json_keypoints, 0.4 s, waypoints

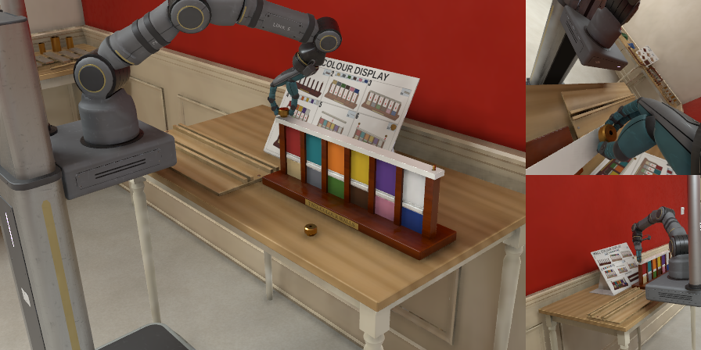R 420 -215 971, 0 0 -100, -40 92 0, 23, tips 12 22 105, 20 58 106, 6 57 106. Base. Camera -530 -1346 1461, 56 72 -41, 78 -63 -5
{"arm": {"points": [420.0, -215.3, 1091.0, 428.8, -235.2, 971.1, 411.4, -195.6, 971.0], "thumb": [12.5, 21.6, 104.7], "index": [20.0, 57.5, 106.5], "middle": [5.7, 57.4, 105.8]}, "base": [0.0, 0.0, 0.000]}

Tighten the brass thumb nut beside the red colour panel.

{"arm": {"points": [420.3, -215.1, 1090.9, 417.9, -228.0, 971.0, 422.6, -202.8, 970.9], "thumb": [13.4, 29.8, 102.4], "index": [19.6, 48.6, 104.0], "middle": [4.8, 51.8, 103.7]}}
